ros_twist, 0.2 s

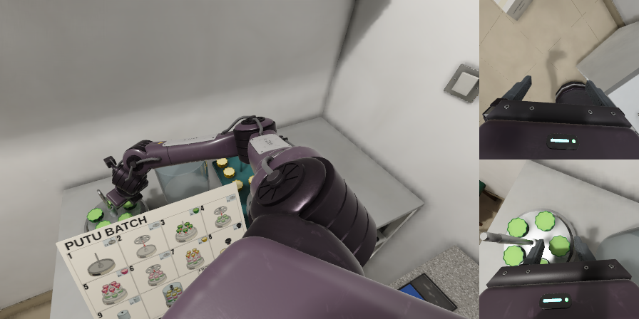R 616 -351 108, 52 -11 -85, -21 -98 0, 60. L 557 264 84, 10 0 -99, 0 -100 0, 110. Base. Head -66 45. Camera 90 -76 749, 28 -65 -70, -92 -40 0

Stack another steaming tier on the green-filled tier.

right_twist: {linear: {x: -0.051, y: -0.023, z: 0.197}, angular: {x: 0.00, y: 0.00, z: 0.00}}
right_gripper: {position: 0.060}
left_twist: {linear: {x: 0.002, y: 0.001, z: -0.001}, angular: {x: 0.00, y: 0.00, z: 0.00}}
left_gripper: {position: 0.110}
cmd_vel: {linear: {x: 0.000, y: 0.000}, angular: {z: 0.00}}
head: {pan: 0.00, tilt: 0.00}
